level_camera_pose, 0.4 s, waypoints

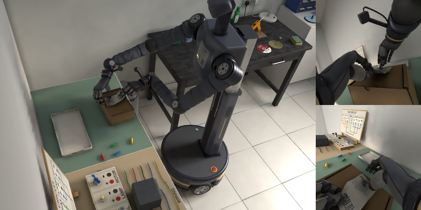R -203 1262 1242, 24 84 -49, -62 -26 -74, 30, tips 16 24 125, 21 69 125, 4 70 125, -13 70 122, -28 72 109. L -114 1251 1287, -67 56 -48, 26 78 56, 0, tips 15 -43 123, 23 -50 125, 6 -51 124, -11 -43 56, -22 -42 51. Base. Camera 1366, 6 71 70, 100 -8 0
R449815560524584451438474426030t500500500i500500500m500500500r500500500l500500500 L471813572433556452526578556000t500500500i500500500m500500500r500500500l500500500 B500500500

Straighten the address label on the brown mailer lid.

R450816560524584451438474426029t499500500m499500500 L471813572433556452526579556000t500492497i499506498m500506497r501501501l500500501
